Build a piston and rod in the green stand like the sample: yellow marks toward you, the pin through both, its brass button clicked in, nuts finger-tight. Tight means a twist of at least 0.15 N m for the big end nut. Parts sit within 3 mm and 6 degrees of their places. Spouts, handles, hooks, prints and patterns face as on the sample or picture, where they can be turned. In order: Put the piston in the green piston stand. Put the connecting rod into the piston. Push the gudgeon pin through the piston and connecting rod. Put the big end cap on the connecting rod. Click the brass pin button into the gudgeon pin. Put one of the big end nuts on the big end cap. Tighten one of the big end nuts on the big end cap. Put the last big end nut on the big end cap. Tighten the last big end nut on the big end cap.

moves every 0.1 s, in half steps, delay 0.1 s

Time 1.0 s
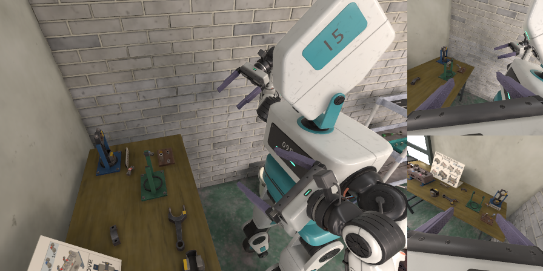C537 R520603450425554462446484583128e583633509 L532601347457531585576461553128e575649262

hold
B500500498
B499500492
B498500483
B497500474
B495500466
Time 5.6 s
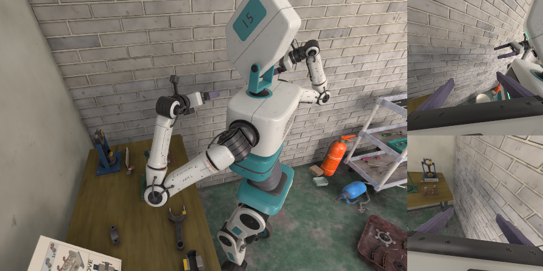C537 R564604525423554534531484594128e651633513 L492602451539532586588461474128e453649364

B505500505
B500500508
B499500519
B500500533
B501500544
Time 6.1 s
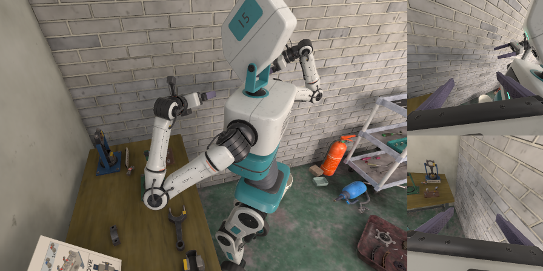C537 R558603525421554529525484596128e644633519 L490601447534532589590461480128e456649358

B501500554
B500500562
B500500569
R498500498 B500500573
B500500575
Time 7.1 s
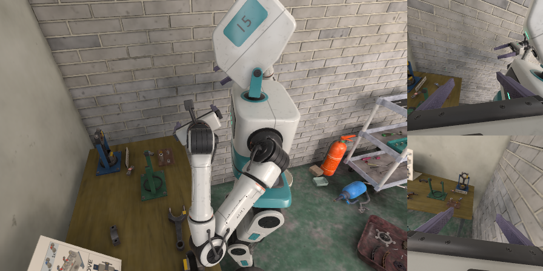C537 R509603511417554487474484595128e587633548 L488601409486531594588461527128e503649315

B500500543
B500500532
R502500502 B500500521
hold
hold
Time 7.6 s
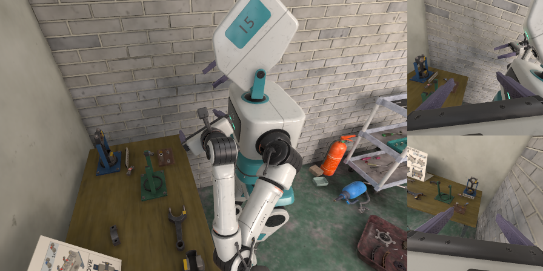C537 R500603505419554478464484592128e573633550 L491601402476531592585461536128e515649310

hold
hold
hold
L491500491493498495460
L479500481486496488460
L468502470479492481460
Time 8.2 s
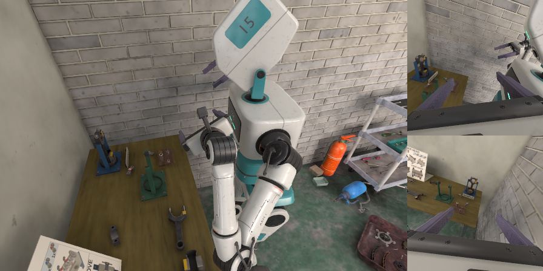C537 R500603505419554478465484592128e574633550 L489601400476535590584460538128e513644308

L461504463475490477500
L460506457475486477500
L462510457475484477473
L464516456476482475500
L464520456478480475500e502452486
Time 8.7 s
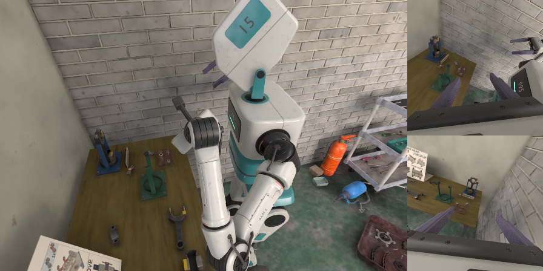C537 R500603505419554478465484592128e574633550 L479603390477560577569454556087e509627304

L466524454481478476500e513456480
L470528454483474480500e518464481
L474532455485472480500e527470476
L476536455487470482500e533474475
L478542457490468483500e528490482
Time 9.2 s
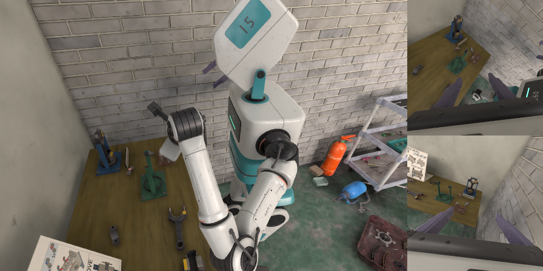C537 R500603505419554478465484592128e574633550 L470611377476576560542452577080e515618298

L482546458492466483500
L485548460492466485500
L489548461492466487500
L491548461494466489500
L493548463496466488500
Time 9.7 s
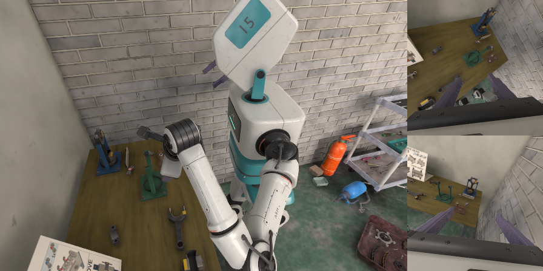C537 R500603505419554478465484592128e574633550 L466624366471584546508454589080e523619294

L495546462496464486500
L497546464496464486500
L499546464496466488500
L501544464496466488500
L503542465496464486500
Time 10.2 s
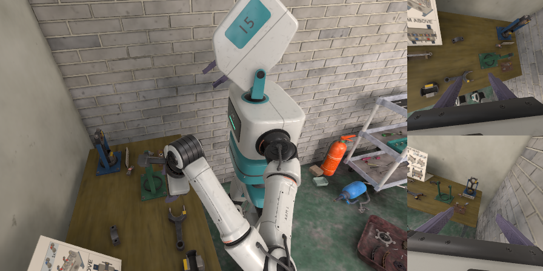C537 R500603505419554478465484592128e574633550 L465637356468589533473458587080e532620290

L506540467496464486500
L510538466496464488500
L512538468498466488500
L514538468498466486500
L516536468498464486500
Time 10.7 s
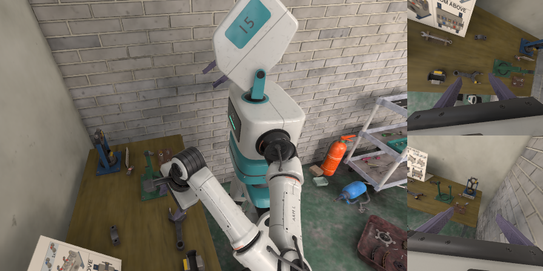C537 R500603505419554478465484592128e574633550 L468648347470593521441465573080e538619289

L518536469498464488500
L518534471498464488500
L521534473498464488500
L520534471498464488500
L520534471500466486500
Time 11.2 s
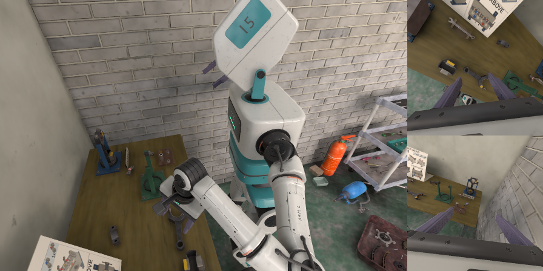C537 R500603505419554478465484592128e574633550 L473658338476597510416475548080e544618287

L520532471500466486500
L520534471498464488500
L520534471498464488500
L523534473498464488500
L521532473498464488500
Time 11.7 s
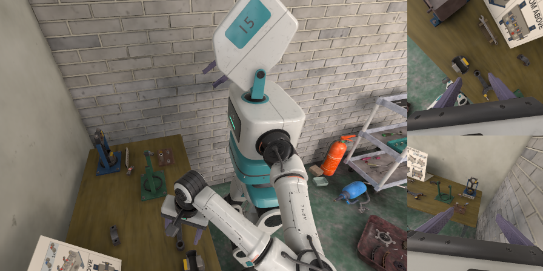C537 R500603505419554478465484592128e574633550 L478667330486599504402486516080e549617287

L521532473498464486500
L521532473500466488500
L521532473500468488500
L519528477499470490500
L512518484499480492500
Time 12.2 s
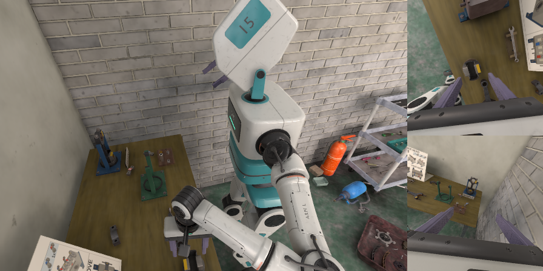C537 R500603505419554478465484592128e574633550 L484676323497600501401498484080e552617287

L507508491499490496500
L504504497500496498500
hold
hold
hold
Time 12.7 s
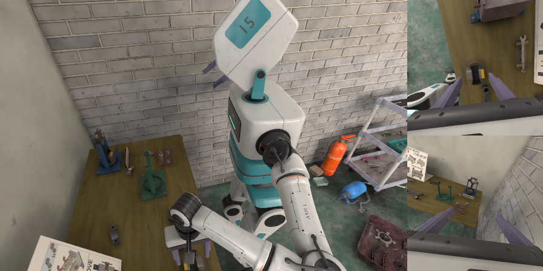C537 R500603505419554478465484592128e574633550 L486678322500600500403500476080e552617287

hold
L500510500
L500524500
L500538498
L498544498
L498542500
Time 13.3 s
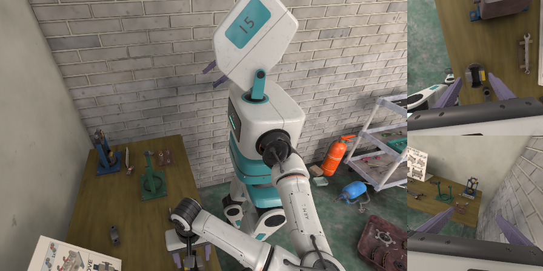C537 R500603505419554478465484592128e574633550 L485685321500600500403500476080e552618287

L498534500
L500522498
L500510500
hold
L500500500
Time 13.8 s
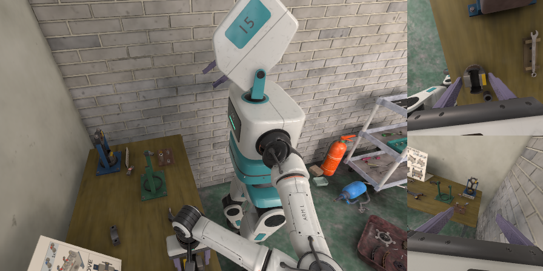C537 R500603505419554478465484592128e574633550 L485691321500600500403500476080e552619287

L500500500500500500460
L500500500500500500460
L500500500500500500460
L500500500500500500460
L500500500500500500490
L500500500500500500490
L500500500500500500490
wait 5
L500486500
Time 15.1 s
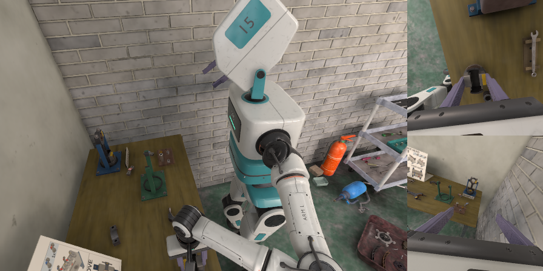C537 R500603505419554478465484592128e574633550 L485691321500600500403500476060e552619287

L498470500500502502500
L493448507499508504500
L486432518499516506500
L480444529499526508500
L475466536501532510500
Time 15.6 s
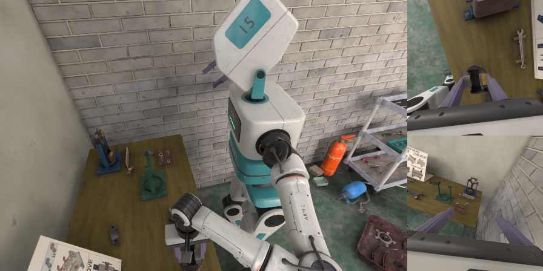C537 R500603505419554478465484592128e574633550 L483678325496600500401496488060e550619287

L473480538501536510500
L475482540499536510500
L475482540500536512500
L473482540500536512500
L473482540500536512500e474506505
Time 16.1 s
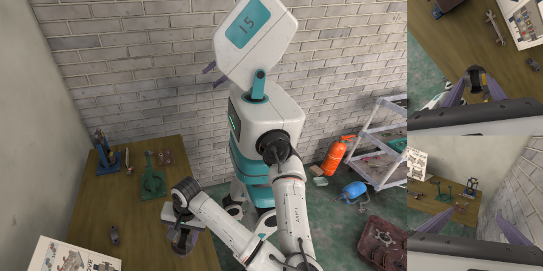C537 R500603505419554478465484592128e574633550 L475674335486599502404486522060e542623288

L475482540499536510500
L477484539501536510500
L477484541499536510500
L480484543497536510500
L482486545497536510500
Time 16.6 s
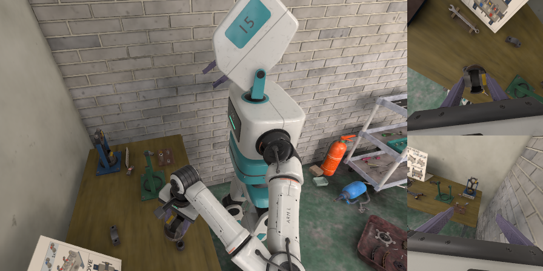C537 R500603505419554478465484592128e574633550 L469670347478597507419478554060e534626291

L484488547499536510500
L484488547497536508500
L484490547495536509500
L486492548495536509500
L491492550495536507500
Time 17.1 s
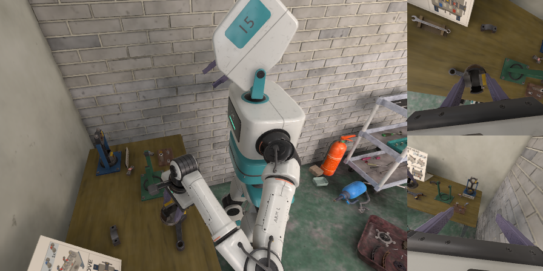C537 R500603505419554478465484592128e574633550 L464668360474596512444475579060e524629295

L492492549495536507500
L492494549493536507500
L493496551493536507500
L495498553493536505500
L497498551493536505500
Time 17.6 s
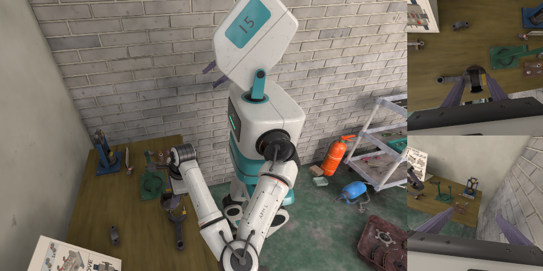C537 R500603505419554478465484592128e574633550 L462667374474595514476479595060e513632303

L499498551491536505500
L499500551491536505500
L496502549493536505500
L496502547492536503500
L496502545492536503500
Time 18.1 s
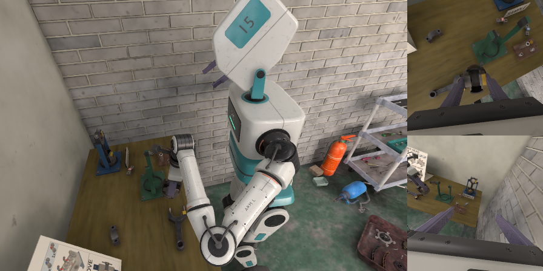C537 R500603505419554478465484592128e574633550 L461668387475596515511488599060e502632312

L496504545492536501500
L498504543492536501500
L495504541490536501500
L495506539492536499500
L495508537492536497500
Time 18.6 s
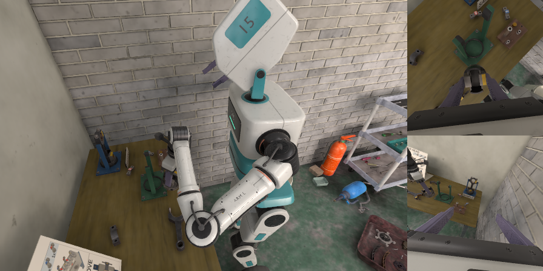C537 R500603505419554478465484592128e574633550 L460670399480597514545496589060e493632322

L494508533492536497500
L494508531492536497500
L494508531492536497500
L494510531491536495500e478486535
L494512529491536495500e478472531
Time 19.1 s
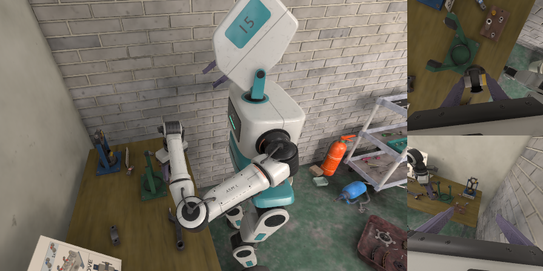C537 R500603505419554478465484592128e574633550 L458674408489599511573501569060e487629332

L492510527491536495500e478466531
L492510527491536495500
L489510526491534495500
L483512522491534495500
L472514518491534495500
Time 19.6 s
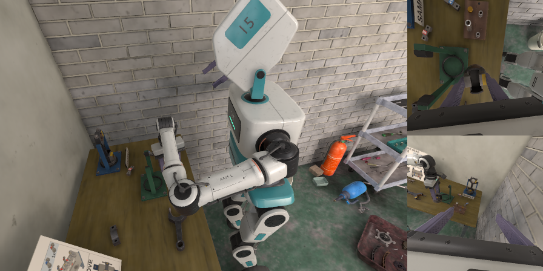C537 R500603505419554478465484592128e574633550 L455678415497600504591501540060e482624343

L453516508494526497500
L437518498496518499500
L432516489
L433514485500502500500
L443510483
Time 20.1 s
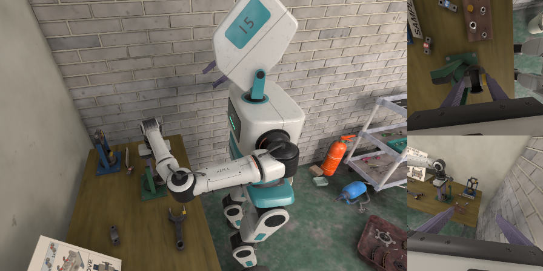C537 R500603505419554478465484592128e574633550 L439683414500600500596500526060e480623351

L454506488
L471502494
L488500498
L496498499
hold
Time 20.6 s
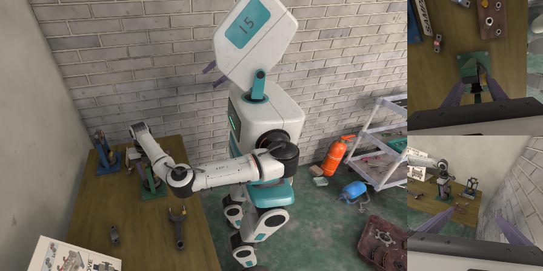C537 R500603505419554478465484592128e574633550 L432685412500600500596500526060e479622353

hold
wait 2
L502498498498500500500
L502502498
L502504500
L502506500
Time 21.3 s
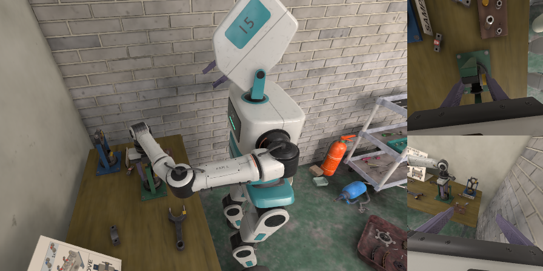C537 R500603505419554478465484592128e574633550 L432685412500600500596500526060e479623353

L500506500
L500508500
L500506500
L500504500
hold
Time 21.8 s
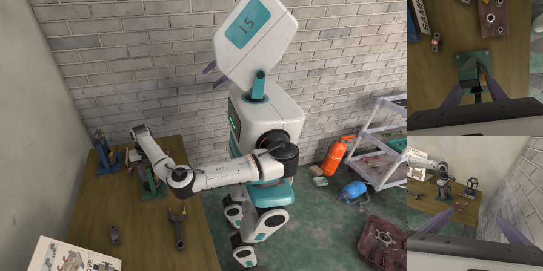C537 R500603505419554478465484592128e574633550 L432688412500600500596500527060e479624353

hold
L502500500500502500512
hold
hold
hold
hold
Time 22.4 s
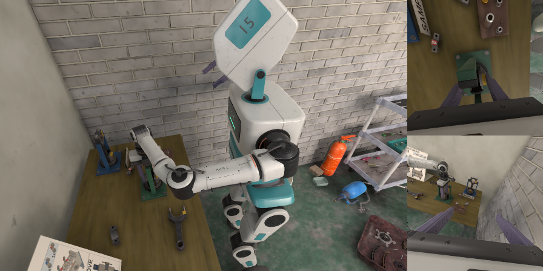C537 R500603505419554478465484592128e574633550 L432688412499600500597501526071e479624353

hold
R500498500500500498460
R499492504497494494460 L500488498
R499484508494488487460 L504472499
R498476512491482481460 L521458507
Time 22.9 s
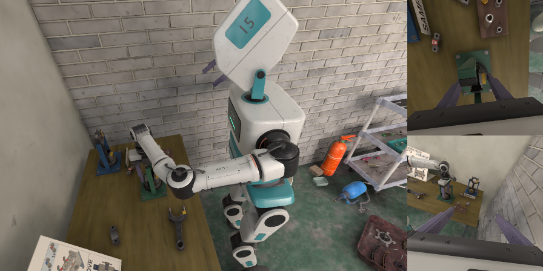C537 R500602506423557473460488591105e572629552 L433685412500600500597500526072e479622353

R495474511489476475460 L544452512
R493480507489474475460 L567462517
R488488500489474477472 L579478516498502500476
R483500490491474479500 L579486500490508503500e502482482
R479514479491472481500 L572488478483514506500e500464484
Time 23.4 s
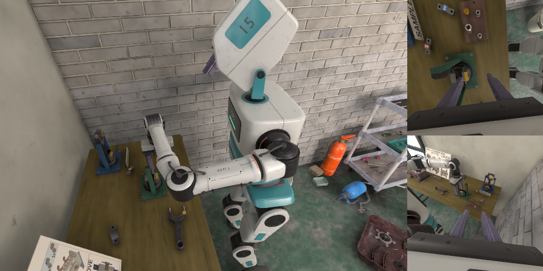C537 R497597507447568450438509578038e562618558 L450676415497600497597503523072e480619348

R471534464490472485500 L553488461477518509500e501446480
R465552450490472489500 L533492447475522511500e502436484
R460566443493476495500 L522498437473522512500e506440481
R457574437494478499500 L518504427471520510500e508454481
R455580437494478503500 L521518412471514508500e510464481
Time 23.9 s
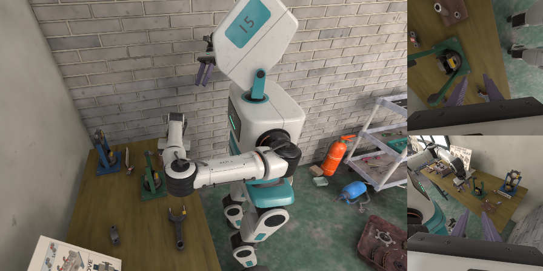C537 R487612493468568434422521559038e559618559 L460675400483595475598518502048e481604342

R452580440496476503500 L523528402470508504500e512474468
R448578444497474504500 L524534396473498498500e512494468
R446580445497474504500 L524536396476486489500e512490470
R443580449499474506500 L520530409481478482500e511488476
R441578453499474508500 L514518425485474480500
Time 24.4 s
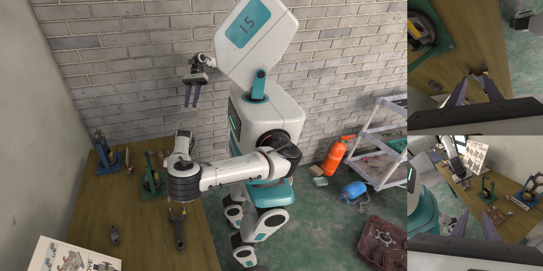C537 R473634477485565426409520536038e547613561 L466684373490588453599513503048e484600334

R438578456499472508500 L508510442489476481500
R436578458499472510500 L506506457492478483500
R432578461501470510500 L502502473496484488500
R431578465502470512500 L500500488497492494500e500490502
R429578467502470514500 L499500496
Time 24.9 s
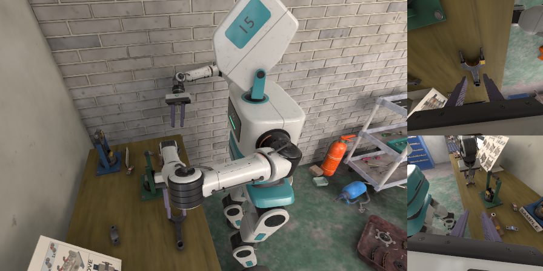C537 R456656466502564423401513509038e518610558 L468685362510585448598500520048e485601331

R428576471502468514500
R430572473502470514500e398512449
R434568477502472514500
R447552483504478512500
R462538487503486508500
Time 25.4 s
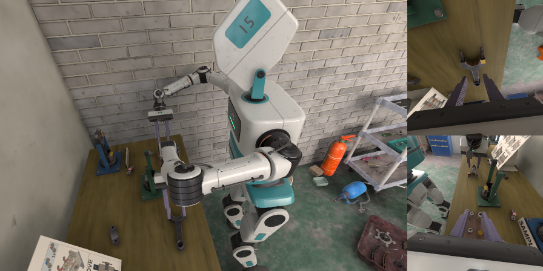C537 R438675459516566427402502481038e492615544 L468685362510585448598500520048e485600332

R477520493501492506500
R490510497
hold
R498500500500500500500
hold
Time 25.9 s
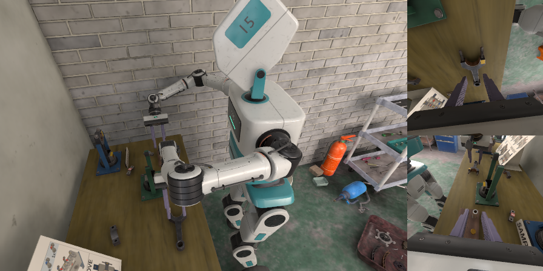C537 R435678458517567427403500477038e489616541 L468685362510585448598500520048e485600332

hold
L501510494
L502522488
L505534479
L505540475502500500500
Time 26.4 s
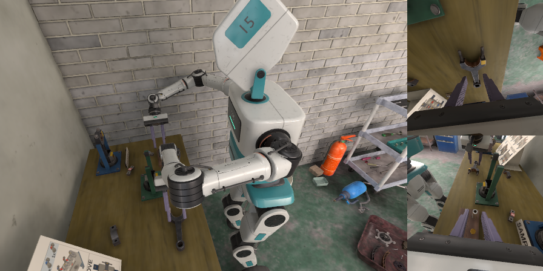C537 R435678458517567427403500477038e489616541 L468689360510585448598500520048e486603330

L505540477
L504534481
L504520487
L501510494
hold
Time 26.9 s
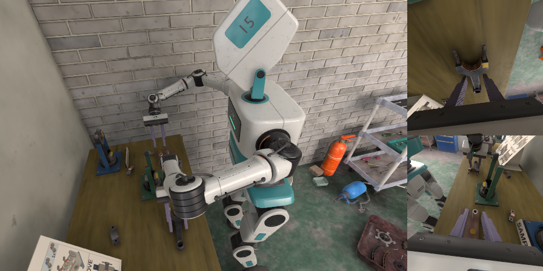C537 R435678458517567427403500477038e489616541 L469697355510585448598500520048e487606327

hold
L500500500500500500460
L500500500500500500460
L500500500500500500460
L500500500500500500460
L500500500500500500475
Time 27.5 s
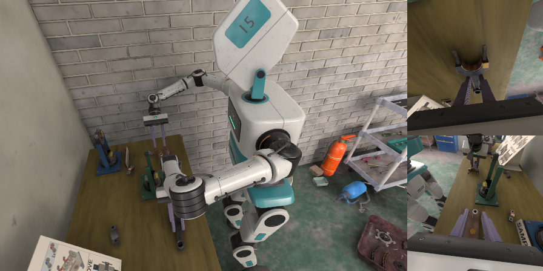C537 R435678458517567427403500477038e489616541 L469697355510585448598500520023e487606327

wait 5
L500486500
L500468502
L497444508504494503500
L496430519509488507500
L494436529514480512500
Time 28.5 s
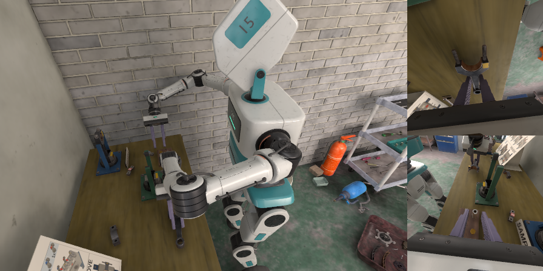C537 R435678458517567427403500477038e489616541 L469689356510586451597501523023e489601325

L493452535518476516500
L491462538519474518500
L489466540519474518500
L489468540520472517500
L489468540520472517500
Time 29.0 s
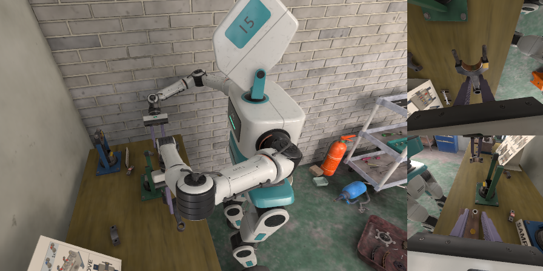C537 R435678458517567427403500477038e489616541 L466677366506595468588510546023e493596320

L491466540520474517500e516482484
L489466540520474517500e515480488
L487466540519474518500
L487468540519474520500
L485468540519472520500
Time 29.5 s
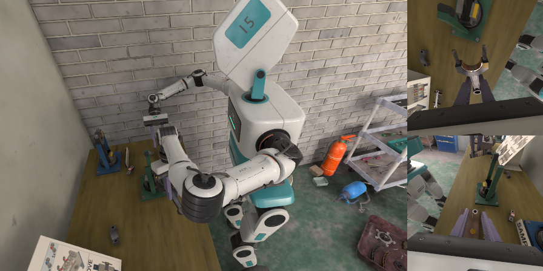C537 R435678458517567427403500477038e489616541 L463668377495599487572513569023e496592317

L485468540517472520500
L485468540517472520500
L485468542517474520500
L484470543515472520500
L482472543513472522500
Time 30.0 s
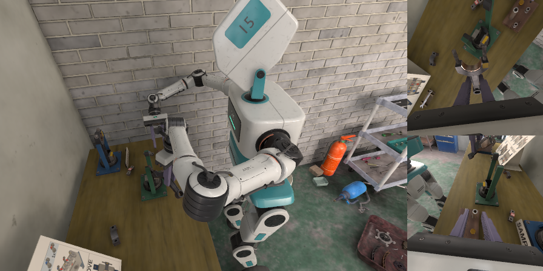C537 R435678458517567427403500477038e489616541 L459660388478598499548511587023e496589318

L484472543513472522500
L484470543513472522500
L482472543513472520500
L481476541511472523500
L481482539509472525500
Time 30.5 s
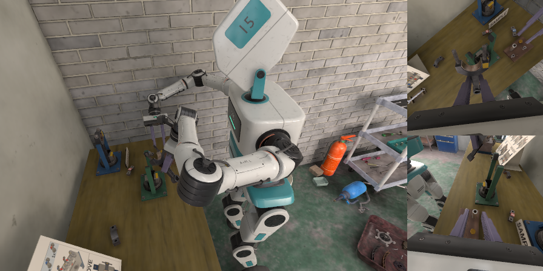C537 R435678458517567427403500477038e489616541 L454653400458591502521508598023e493585326

L483486537509474525500
L482494533508474527500e479484557
L480502529504476530500
L481510527502478530500
L481516523500478532500
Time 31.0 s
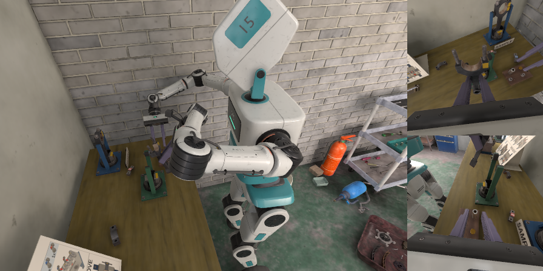C537 R435678458517567427403500477038e488616541 L449652409437577494495504600023e486582342

L478520519498480533500
L472524516498482531500
L457526508500484528500
L444526501499486524500
L447520495500492514500e495516523
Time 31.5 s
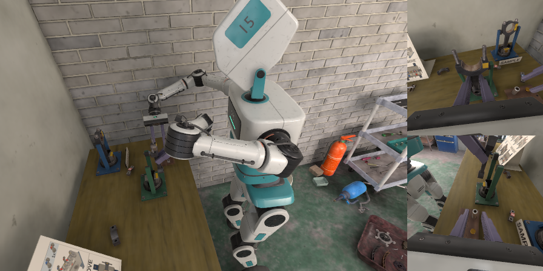C537 R435678458517567427403500477038e489616541 L439659413420556480477501597023e480590361

L458512491
L477502493
L489498495
hold
L500498500498498502500
